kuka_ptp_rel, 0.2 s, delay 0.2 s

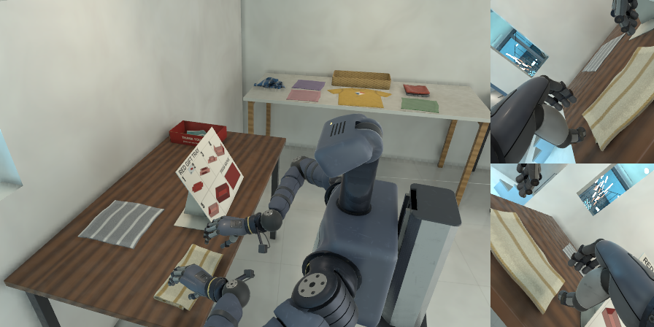R joints 60 50 -94 136 -13 -72 74, 481 -103 863, 57 0 -82, 75 41 52, 46, tips 15 17 125, 21 77 125, 4 77 125, -13 78 121, -28 80 109. L joints 58 49 -92 135 -14 -75 77, 482 103 863, 57 0 -82, -77 33 -54, 45, tips 15 -17 124, 21 -77 125, 4 -77 126, -13 -77 122, -28 -80 109. Torso joints 621. Base. Camera 47 696 1703, 32 -80 -50, -93 -36 -1

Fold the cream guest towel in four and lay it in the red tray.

R: PTP_REL {A1 4.25, A2 2.48, A3 3.43, A4 0.68, A5 12.42, A6 2.43, A7 -1.64}
R: GRIP(56.2)
R: SET_thumb({thumb_x -0.1, thumb_y -2.2, thumb_z 0.0})
R: SET_index({index_x 0.0, index_y 2.2, index_z 0.0})
R: SET_middle({middle_x 0.0, middle_y 1.2, middle_z 0.0})
R: SET_ring({ring_x 0.0, ring_y 2.2, ring_z 0.0})
R: SET_little({little_x 0.5, little_y 2.2, little_z 0.0})
L: PTP_REL {A1 3.53, A2 2.95, A3 3.36, A4 1.29, A5 10.74, A6 1.60, A7 -1.43}
L: GRIP(49.8)
